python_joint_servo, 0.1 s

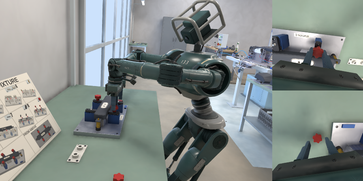R joints 92 50 -96 114 -91 86 -115, 416 -197 58, 0 0 -100, 4 100 0, 49. L joints 100 31 -98 91 98 -87 -142, 492 122 106, 0 0 -100, 37 93 0, 29. Torso joints 358. Base. Camera 622 1113 482, -22 -94 -28, -98 21 7
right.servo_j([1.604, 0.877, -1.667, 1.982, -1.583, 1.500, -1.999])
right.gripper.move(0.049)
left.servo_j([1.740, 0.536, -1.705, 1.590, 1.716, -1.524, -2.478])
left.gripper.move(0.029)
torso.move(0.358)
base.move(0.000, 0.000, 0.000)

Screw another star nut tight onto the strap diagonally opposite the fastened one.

right.servo_j([1.604, 0.878, -1.667, 1.983, -1.583, 1.500, -1.999])
left.servo_j([1.734, 0.536, -1.696, 1.593, 1.710, -1.529, -2.568])
left.gripper.move(0.000)
